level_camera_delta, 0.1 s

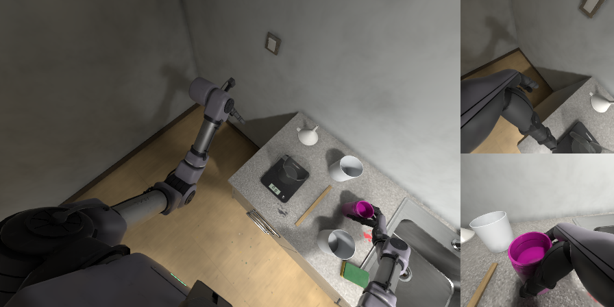R 593 843 52, -33 73 60, 87 0 49, 90, tips 15 -6 125, 25 96 127, 5 102 125, -16 101 122, -39 99 105. L 29 606 403, 66 71 -24, 32 -56 -77, 96, tips 15 12 123, 26 -105 124, 5 -106 125, -16 -106 122, -40 -102 103. Base. Head 32 68. Camera 906, 0 93 37, 100 0 0

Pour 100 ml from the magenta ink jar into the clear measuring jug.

R500501500500500500499t500498500i500506498m500500500r500500500l500500500 L500500500500500500500t500500500i500500500m500500500 B500500500
